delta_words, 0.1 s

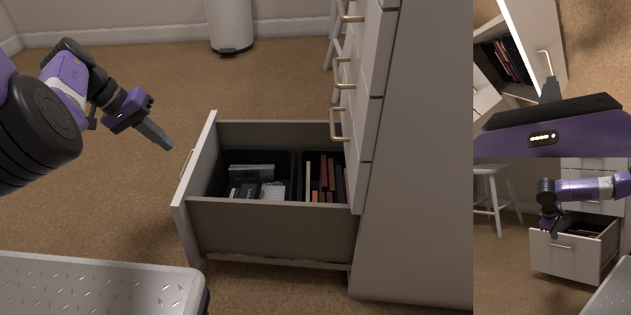R -211 453 647, 52 85 9, -85 51 15, 0. Camera 731, -7 62 78, 99 11 0

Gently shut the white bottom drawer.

R left 4 down 42 away 1 tipnear 1 tipright 3 open 1
